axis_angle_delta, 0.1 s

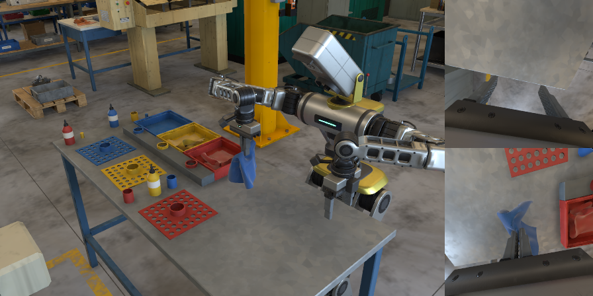R 375 -152 210, -1 0 -100, 0 -100 0, 4. L 376 249 181, 0 0 -100, -100 0 0, 86. Base. Camera 1227 782 904, -55 -69 -47, -77 64 -4

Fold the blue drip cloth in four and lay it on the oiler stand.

right position: -0.2 0.0 0.1; rotation: 0.00 -1.00 0.10 0.2; gripper: 0.6
left position: -0.2 0.0 0.1; rotation: 0.42 -0.89 -0.19 0.2
base: -3.5 0.0 0.0
